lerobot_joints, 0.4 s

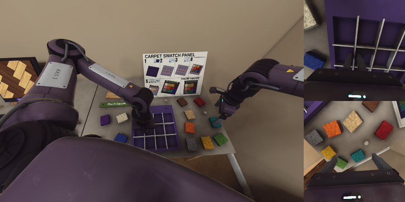R joints 115 37 -127 100 -66 16 -118, 500 -202 944, 0 0 -100, 100 -4 0, 110. L joints 94 41 -119 132 -68 -15 24, 295 144 851, 0 1 -100, 43 -90 -1, 16. Torso joints 735. Base. Head 22 55. Camera 123 27 1436, 54 22 -82, 37 -93 0
{"right_j1.pos": 115.4, "right_j2.pos": 36.7, "right_j3.pos": -126.8, "right_j4.pos": 99.7, "right_j5.pos": -65.7, "right_j6.pos": 16.0, "right_j7.pos": -117.8, "right_grip.pos": 100, "left_j1.pos": 94.0, "left_j2.pos": 40.6, "left_j3.pos": -119.0, "left_j4.pos": 132.1, "left_j5.pos": -68.2, "left_j6.pos": -15.1, "left_j7.pos": 23.6, "left_grip.pos": 15, "t1.pos": 735.0, "forward.pos": 0.0, "left.pos": 0.0, "turn_left.pos": 0.0, "pan.pos": 21.8, "tilt.pos": 54.5}

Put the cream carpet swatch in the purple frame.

{"right_j1.pos": 115.4, "right_j2.pos": 36.7, "right_j3.pos": -126.8, "right_j4.pos": 99.8, "right_j5.pos": -65.7, "right_j6.pos": 16.0, "right_j7.pos": -117.7, "right_grip.pos": 100, "left_j1.pos": 96.4, "left_j2.pos": 42.7, "left_j3.pos": -117.3, "left_j4.pos": 135.0, "left_j5.pos": -70.1, "left_j6.pos": -13.2, "left_j7.pos": 25.6, "left_grip.pos": 15, "t1.pos": 735.1, "forward.pos": 0.1, "left.pos": 0.0, "turn_left.pos": 0.0, "pan.pos": 21.8, "tilt.pos": 54.5}
